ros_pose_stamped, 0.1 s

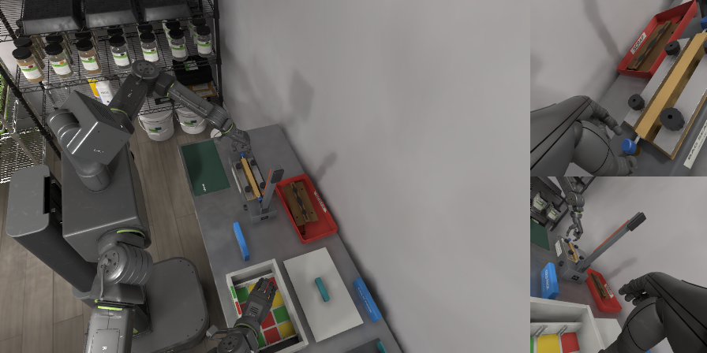R 365 -339 1042, 31 33 -89, 61 65 45, 81, tips 13 -11 103, 18 89 104, 3 89 105, -11 90 102, -24 88 86. L 520 268 944, 0 0 -100, -94 35 0, 19, tips 13 -18 104, 13 -61 105, 5 -36 62, -8 -34 55, -18 -33 50. Base. Camera 232 -575 1978, 26 54 -80, 93 -35 7
right_pose: {position: {x: 0.3653, y: -0.3393, z: 1.0418}, orientation: {x: 0.356, y: 0.906, z: 0.215, w: 0.084}}
right_gripper: {position: 0.0806}
right_thumb: {thumb_x: 0.0130, thumb_y: -0.0107, thumb_z: 0.1032}
right_index: {index_x: 0.0182, index_y: 0.0894, index_z: 0.1041}
right_middle: {middle_x: 0.0031, middle_y: 0.0892, middle_z: 0.1054}
right_ring: {ring_x: -0.0108, ring_y: 0.0903, ring_z: 0.1021}
right_little: {little_x: -0.0236, little_y: 0.0876, little_z: 0.0859}
left_pose: {position: {x: 0.5202, y: 0.2677, z: 0.9436}, orientation: {x: 0.569, y: -0.823, z: 0.001, w: 0.002}}
left_gripper: {position: 0.0185}
left_thumb: {thumb_x: 0.0125, thumb_y: -0.0177, thumb_z: 0.1041}
left_index: {index_x: 0.0125, index_y: -0.0614, index_z: 0.1053}
left_middle: {middle_x: 0.0051, middle_y: -0.0362, middle_z: 0.0623}
left_ring: {ring_x: -0.0083, ring_y: -0.0336, ring_z: 0.0553}
left_little: {little_x: -0.0182, little_y: -0.0328, little_z: 0.0503}
base: {forward: 0.0000, left: 0.0000, turn_left: 0.000}

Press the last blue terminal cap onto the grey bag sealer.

right_pose: {position: {x: 0.3649, y: -0.3394, z: 1.0418}, orientation: {x: 0.356, y: 0.906, z: 0.215, w: 0.084}}
right_thumb: {thumb_x: 0.0131, thumb_y: -0.0103, thumb_z: 0.1036}
right_index: {index_x: 0.0181, index_y: 0.0894, index_z: 0.1041}
right_middle: {middle_x: 0.0032, middle_y: 0.0894, middle_z: 0.1054}
right_ring: {ring_x: -0.0108, ring_y: 0.0904, ring_z: 0.1021}
right_little: {little_x: -0.0235, little_y: 0.0878, little_z: 0.0860}
left_pose: {position: {x: 0.5036, y: 0.2599, z: 0.9857}, orientation: {x: 0.543, y: -0.839, z: 0.000, w: 0.003}}
left_gripper: {position: 0.0409}
left_thumb: {thumb_x: 0.0126, thumb_y: -0.0004, thumb_z: 0.1041}
left_index: {index_x: 0.0126, index_y: -0.0781, index_z: 0.1053}
left_middle: {middle_x: 0.0051, middle_y: -0.0363, middle_z: 0.0624}
left_little: {little_x: -0.0180, little_y: -0.0328, little_z: 0.0504}
